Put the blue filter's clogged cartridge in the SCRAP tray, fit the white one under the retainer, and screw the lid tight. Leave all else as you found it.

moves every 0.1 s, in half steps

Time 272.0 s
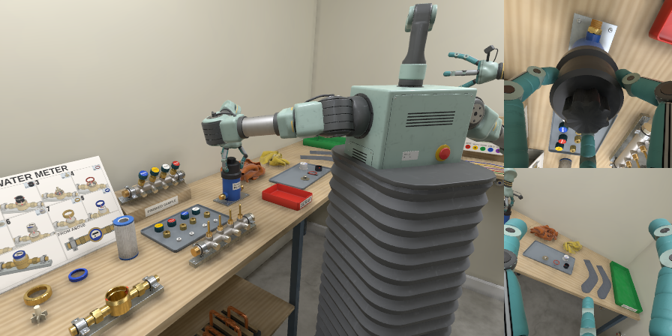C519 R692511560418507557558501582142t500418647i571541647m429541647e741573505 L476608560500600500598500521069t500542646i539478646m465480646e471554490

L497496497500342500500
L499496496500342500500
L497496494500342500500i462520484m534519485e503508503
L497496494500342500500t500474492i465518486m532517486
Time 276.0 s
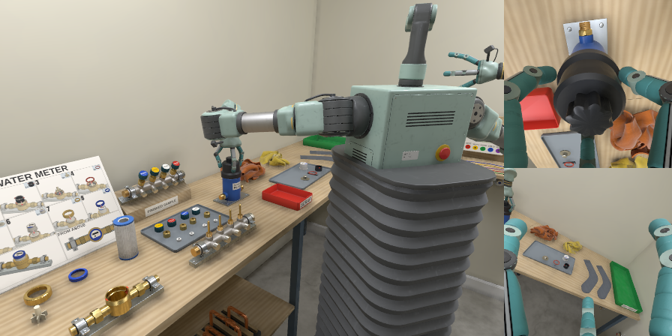C519 R692511560418507557558501582142t500418647i571541647m429541647e741573505 L476607560500600500406500534081t500548646i542475646m458475646e470548490

L500498497500656500500
L500498497501656501500t500500501
L500498497501656501500
L500498497500656500500
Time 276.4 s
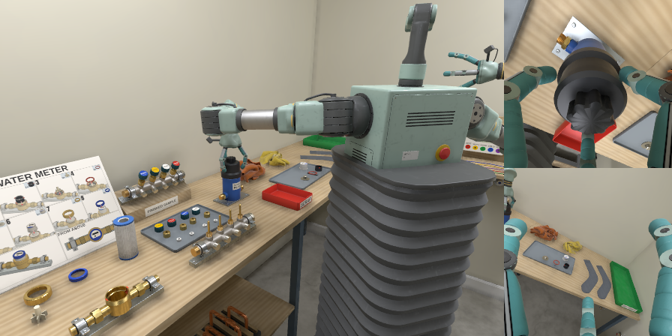C519 R692511560418507557558501582142t500418647i571541647m429541647e741573505 L476608560500600500460500592081t500548647i542475646m458476646e470545489

L499496499500658500500
L499498499500658500500
L500496497500658500500
L500498497500656500500
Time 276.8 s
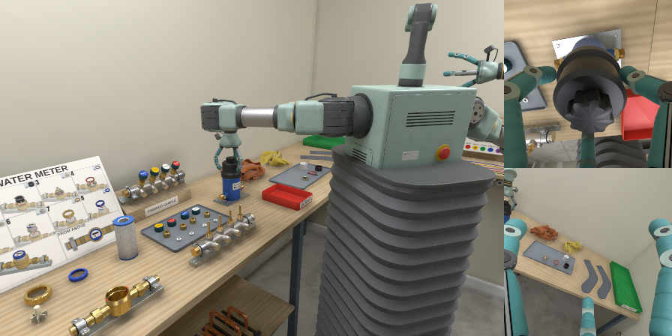C519 R692511560418507557558501582142t500418647i571541647m429541647e741573505 L476608560500600500539500592081t500549647i542475646m458476646e469542490

L500496497500656500500
L500498497500656500500
L500498497500658500500
L500498497500658500500
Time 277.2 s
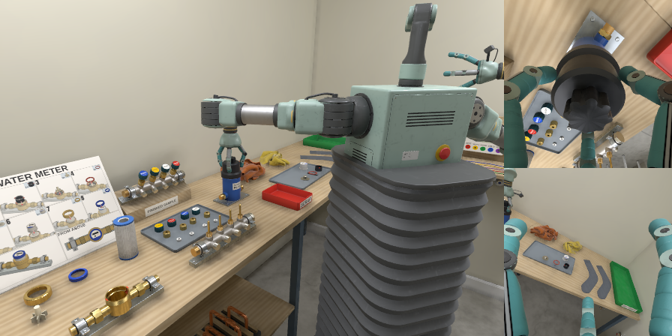C519 R692511560418507557558501582142t500418647i571541647m429541647e741573505 L476607560500600500594500535081t500548647i542475646m458476646e469539490

L500498497500658500500
L500498497500648500500t500496500i496502500m504502500
L500498497500606500500t500495500i496503500m504503500
L500498497500552500500t500495500i496503500m504503500
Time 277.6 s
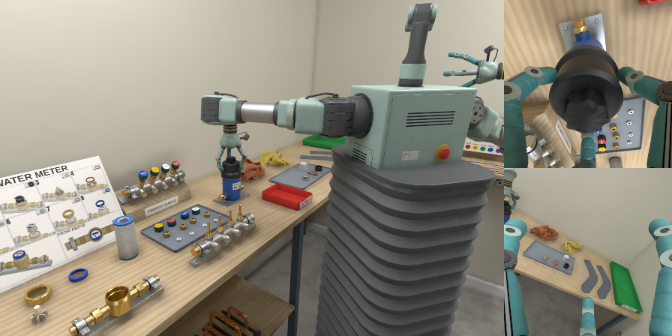C519 R692511560418507557558501582142t500418647i571541647m429541647e741573505 L476608560500600500592500460077t500546647i540475646m460477646e470537490

L500496497501478499500t500495500i501501500m504503500
L500496497501416499500t500494499i493505499m507504499
L500496497500374500500t500482495i478514494m521512494
L499496499500354500500t500472491i463520486m533519486
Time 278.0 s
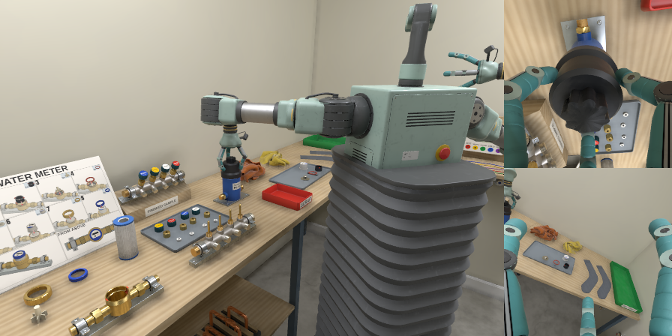C519 R692511560418507557558501582142t500418647i571541647m429541647e741573505 L476607560500600500599500483070t500543647i540477646m464480646e469538490

L499496499500346500500
L497496497500344500500t500476493i468516489m528516489
L497496497500342500500t500479494i472514491m525513491
L496496496500342500500t500481495i475513493m522512493
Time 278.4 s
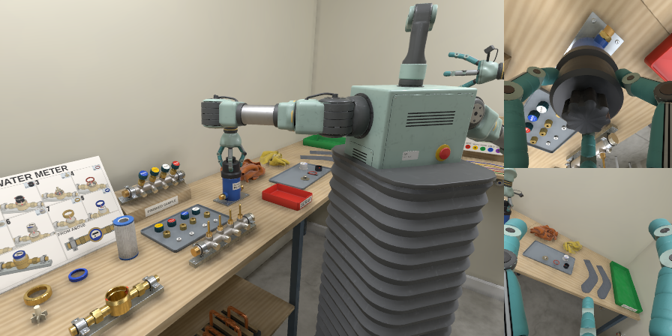C519 R692511560418507557558501582142t500418647i571541647m429541647e741573505 L476607560500600500581500558069t500542646i539478646m465480646e469540490

L496496496500342500500t500483496i476511494m521511494
L496496496500342500500t500483496i477511494m520510494
L496496496500342500500t500483496i478510494m520509494
L496496493500342500500t500484496
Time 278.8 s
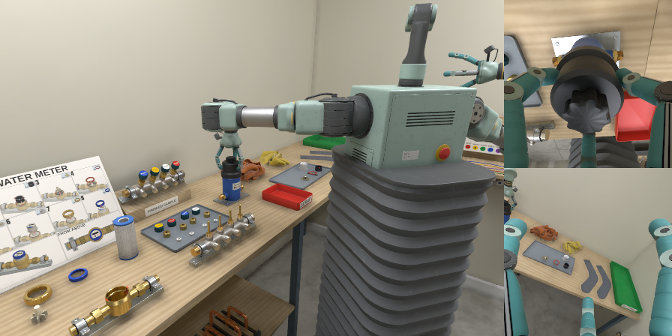C519 R692511560418507557558501582142t500418647i571541647m429541647e741573504 L476607561500600500513500599069t500543646i538478646m464481646e470543490

L496496493500342500500
L496496493500342500500
L496496493500342500500
L497496491500342500500t500482496m522508494
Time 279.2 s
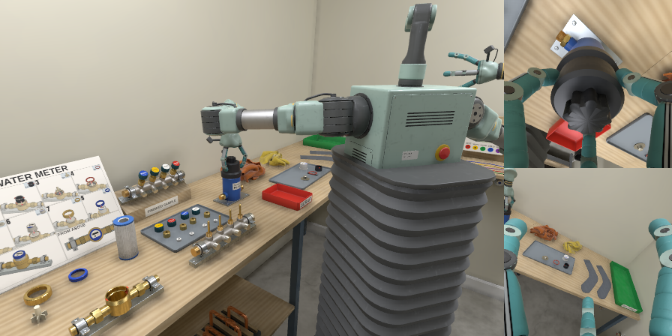C519 R692511560418507557558501582142t500418647i571541647m429541647e741573504 L476607561500600500437500578069t500543646i537477646m463481646e470546490

L497496491500342500500
L497496491500342500500
L499496490499342499500
L500496492499342499500
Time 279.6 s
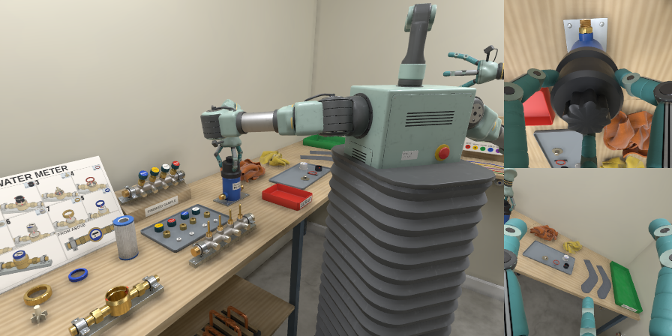C519 R692511560418507557558501582142t500418647i571541647m429541647e741573505 L476607561500600501400500508069t500542646i537476646m462480646e470549489

L500496492499342499500t500485496i481512495m522508494
L501496493500344500500i482513495m522507494
L501496493500344500500t500487497m521507495
L503496492500344500500
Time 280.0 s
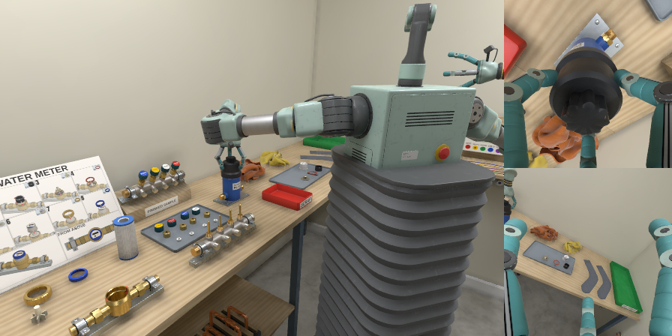C519 R692511560418507557558501582142t500418647i571541647m429541647e741573505 L475607561500600501426500433069t500541646i537476646m463479646e470552489

L503496494499342499500i482512495m521509494
L503496494499350499500
L503496494499388499500
L503496494500432500500i479512495
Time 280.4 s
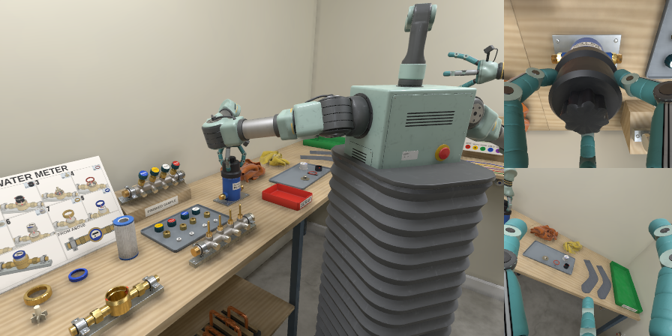C519 R692511560418507557558501582142t500418647i571541647m429541647e741573505 L475607560500600500493500400070t500541646i538476646m464479646e471556490

hold
hold
hold
hold
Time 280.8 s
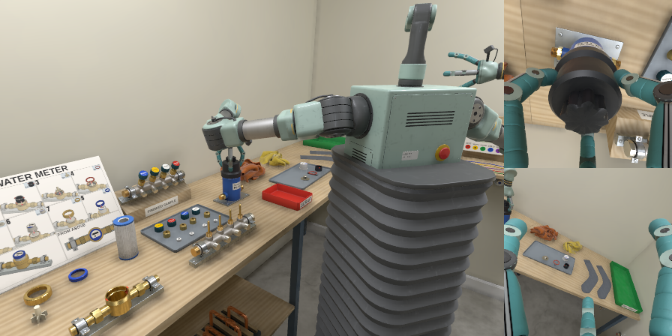C519 R692511560418507557558501582142t500418647i571541647m429541647e741573505 L476607560500600500507500400069t500541646i539476646m464478646e472557490

L503496497500504500500t500490498i484509497m516507497
L503496497500516500500t500497499i494503499m505503499
L503496497500554500500t500501500i501500500m499500500
L503498497500596500500t500502500i502499500m499499500
